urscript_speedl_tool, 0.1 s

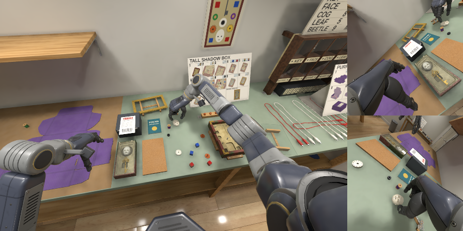R 18 567 504, -2 100 -1, -97 -2 -23, 25, tips 15 19 124, 15 74 125, 6 44 74, -10 40 66, -22 39 60. L -307 488 248, 0 100 0, 2 0 -100, 96, tips 15 12 123, 21 -106 124, 4 -106 125, -13 -107 122, -28 -104 102. Base. Camera 620, 0 74 68, 100 0 0

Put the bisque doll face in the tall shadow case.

speedl(in_tool([-0.002, 0.000, 0.005, 0.00, 0.00, 0.00]), a=5) # right
rq_move(189) # right
set_thumb([0.000, 0.000, 0.000]) # right
set_index([0.000, 0.000, 0.000]) # right
set_middle([0.000, 0.000, 0.000]) # right
set_ring([0.000, 0.000, 0.000]) # right
set_little([0.000, 0.000, 0.000]) # right
speedl(in_tool([0.000, 0.000, 0.000, 0.00, 0.00, 0.00]), a=5) # left
rq_move(0) # left
set_thumb([0.000, 0.000, 0.000]) # left
set_index([0.000, 0.000, 0.000]) # left
set_middle([0.000, 0.000, 0.000]) # left
set_ring([0.000, 0.000, 0.000]) # left
set_little([0.000, 0.000, 0.000]) # left
set_base([0.000, 0.000, 0.00])
